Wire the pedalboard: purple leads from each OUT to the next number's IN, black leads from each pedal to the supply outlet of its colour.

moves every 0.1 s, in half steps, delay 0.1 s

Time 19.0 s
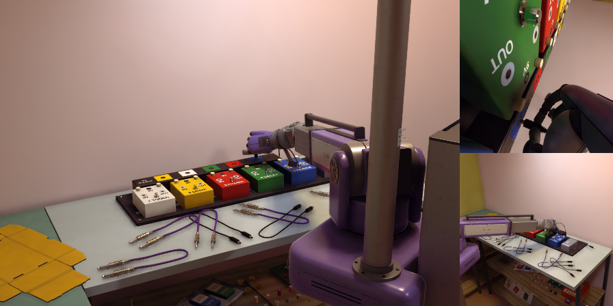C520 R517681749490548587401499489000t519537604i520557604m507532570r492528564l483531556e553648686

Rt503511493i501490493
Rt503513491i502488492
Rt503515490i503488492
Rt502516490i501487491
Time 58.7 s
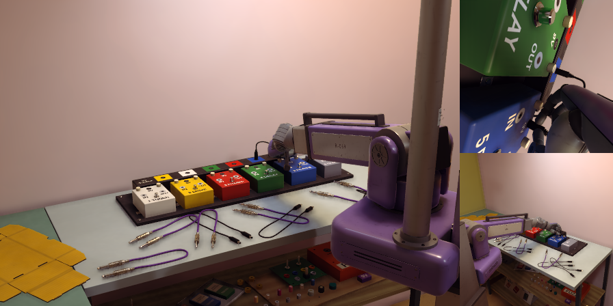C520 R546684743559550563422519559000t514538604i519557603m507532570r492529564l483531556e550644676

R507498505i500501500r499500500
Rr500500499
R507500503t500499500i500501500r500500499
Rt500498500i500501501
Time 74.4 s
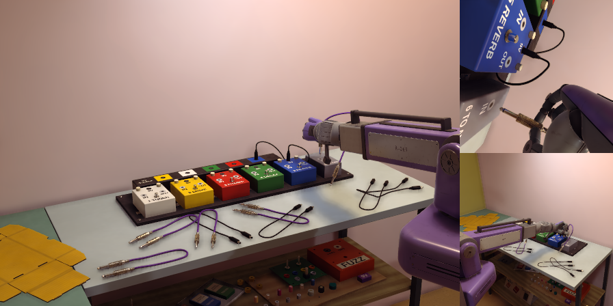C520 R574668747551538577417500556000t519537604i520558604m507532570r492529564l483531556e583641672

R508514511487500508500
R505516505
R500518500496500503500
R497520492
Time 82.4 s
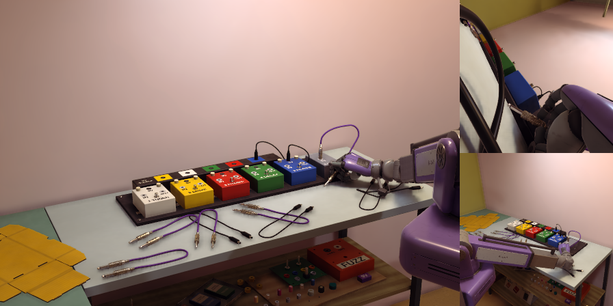C520 R582697729440562550429430502000t513541599i518568605m506536586r491532579l482532570e633674685

Rt505487505i500496499m500499500r500499498l500500499
Rt505488505i501493498m501498496r500499496l501499497
Rm501498496l501499496
Rm501498496r500499496l501499496
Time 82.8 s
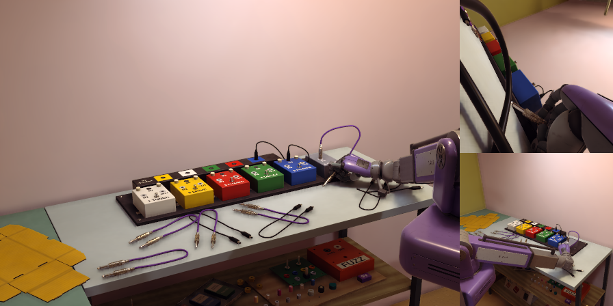C520 R582698729440563549428430502000t513544597i517570606m506535583r491531577l482531568e633675685

Rm500499496r500499496l501499496
Rm500499496r500499496l501499496
Rm500499496r500499496l501500496
Rm500499496r500499496
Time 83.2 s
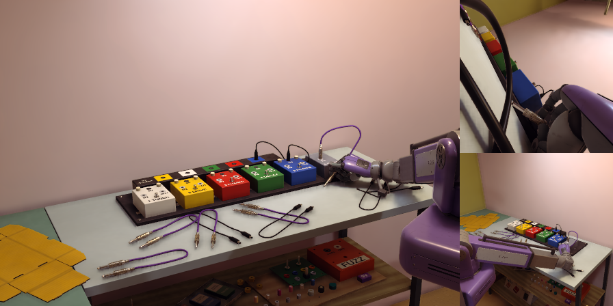C520 R582698729440563549428430502000t512544596i517570606m507534578r491530573l483530563e633675685

Rm500499496r500499496l501500498
Rm500499496r500499496l500500498
hold
Rr500500496
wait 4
R491518508t506491506i502490496m500501501r500501498l501501502
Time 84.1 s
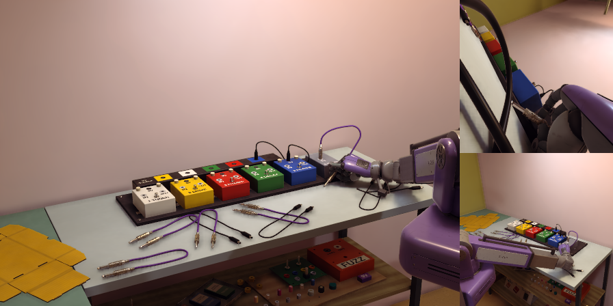C520 R582698729440563549429430503000t512544596i517570606m507532573r492529567l483530559e633675685

R493512507t506497503i503484492
R493506507t506500502i503481490m500500499r500500497l501500500
R495500505t506502500r500500496
R494496503t506507498i504481490m500500497l500500499
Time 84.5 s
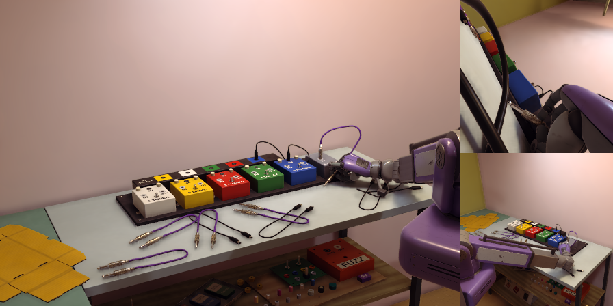C520 R581697729439562549429429502000t514540600i518563603m507533573r492528565l483531558e633674685

R496492503t506511494i503484493m500500498
R498488500t505515490i502488495
R500484500t504517488i502488495m500500499
R500482500t503517488i502490495r500500498l501500500
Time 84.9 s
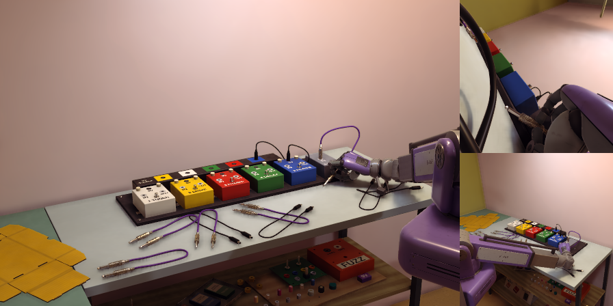C520 R581695730438561549431428501000t516539603i519559603m507533571r492529564l483531557e633673685

R502480500t502512491i500494498m500500499
R502476498t502509493i498495498
R501470496t502507494i498495498
R499458496504500497500
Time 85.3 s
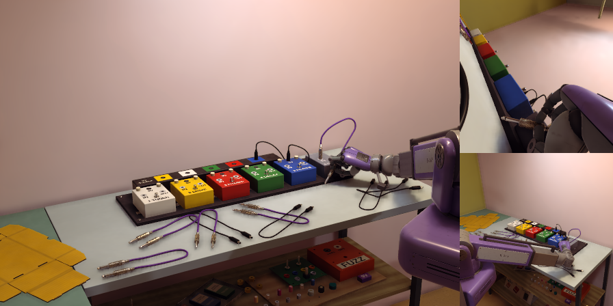C520 R581691730438561549431428501000t516541601i518561605m507533570r492529564l483531556e633670685

R496446499509500494500t502502501i502491495
R488442500514500487500t502503501i502492495
R482444503518500485500t500494506i500499500m499504517r499502514l499502514
R486464502514500489500t500498505i500498500
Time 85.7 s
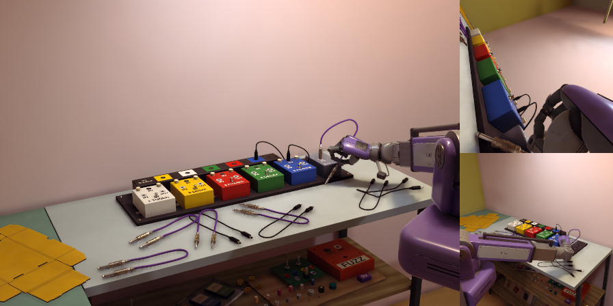C520 R579680730442561554425433496000t518544600i520555603m507533573r492529566l483531558e631658683

Rt500499504i500497500
Rt500499501i500499500l500501505
R500498500t500506495i501493495m500499499r500500498l501500500
Rt501508494i502491494m500498496r500499496l501499496
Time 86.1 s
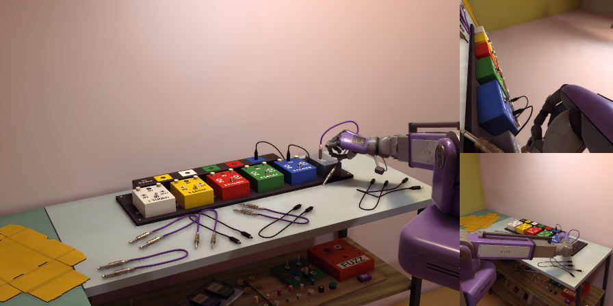C520 R578678730443560556424435494000t518542604i520555603m506536586r491531578l482532570e630656683

Rt502513491i503488491l502499496
Rt502509495i502492495m500498496r500499496l502499496
Rt501503498i501497498m500498496r500499496l501500496
R502498500502502498500t501501499i501500499m500499497r500499497l501500498
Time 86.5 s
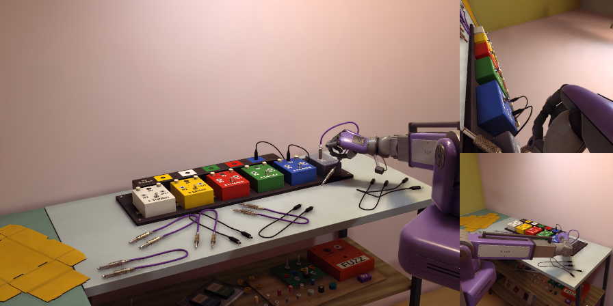C520 R578678730443560556424435494000t518543602i520552602m506534581r492530574l483531564e630656683

R506496501506508497500t500495501i500506501m500501501r500501500l500501502
R513492504511514494500t499489500i498514502m500503506r500501503l499501504
R517488505515520493500t498485503i497515503m500503507r500502504l499501505
R521488506519524491500t500488501l499500502
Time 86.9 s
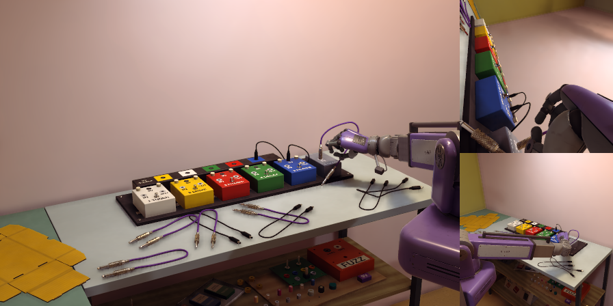C520 R580677731449559563422437495000t517536603i519561603m506535583r492530575l483532566e630655681

R522492508521526490500r500501502l499501502
R524496510521526490500l500500503
R524504512519526491500
R522508510517524491500
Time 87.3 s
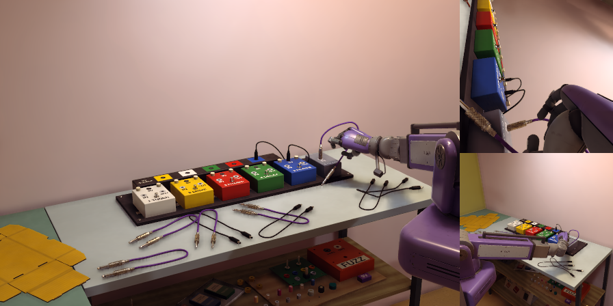C520 R585675734465552578418443501011t518527604i518569605m506536587r492532577l482532569e629655674

R516510507515520493500
R511506504511514496500t500501500
R504502501506506497500
R502500500
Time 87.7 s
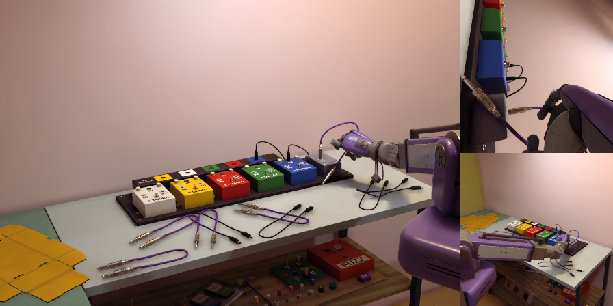C520 R589677736477546586416446506011t518527604i518569605m506536587r492532578l482532570e627657669

hold
hold
R497518507
R495536515
R495542519
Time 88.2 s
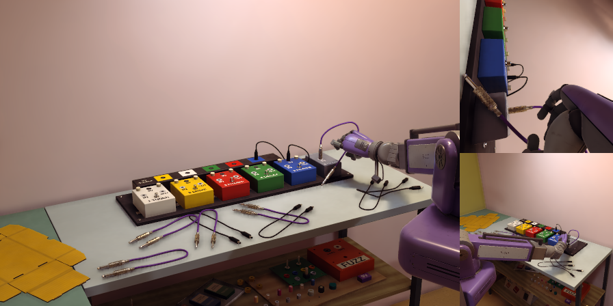C520 R588679736477546586416446506010t518527604i518569605m506536587r492532578l482532570e627660671

R497532515
R499518506
hold
R500500500
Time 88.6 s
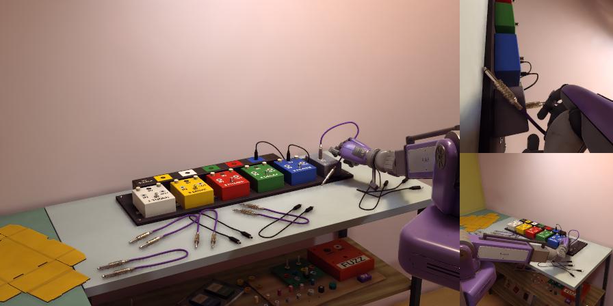C520 R588685739477546586416446506010t518527604i518569605m506536587r492532578l482532570e626664673

Rt500501500
Rt500504500i500497500
hold
Rt500504500
Ri501497499
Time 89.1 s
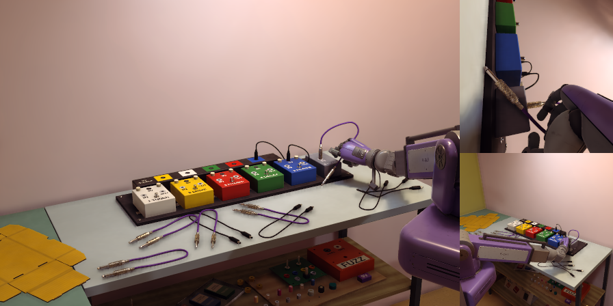C520 R588685739477546586416446506004t518532604i518566605m506536587r492532578l482532570e626664673

Ri501497499
Rt500501500
Rt500502500i500497500
Rt500503500
Ri500497500
Rt500498500i500497499
Ri500497499
Ri500497499
hold
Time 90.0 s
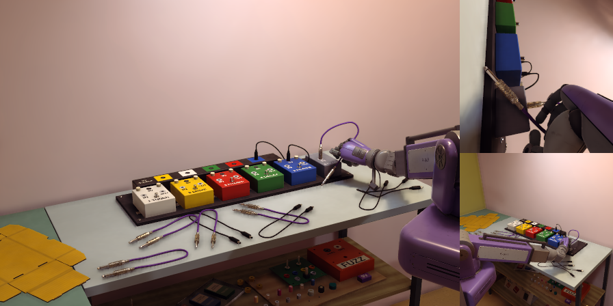C520 R588685739477546586416446506000t517532604i519558603m506536587r492532578l482532570e626664673

Ri501497500
Ri501498500
Ri500497499
Ri500497499
Ri500497499
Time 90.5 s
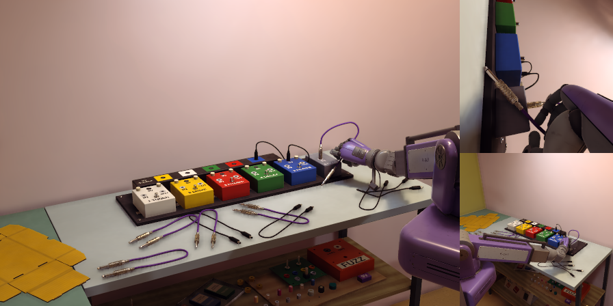C520 R588685739477546586416446506000t517532604i519556603m506536587r492532578l482532570e626664673

Ri501497499
Ri501497499
Ri500496499
Ri500498500
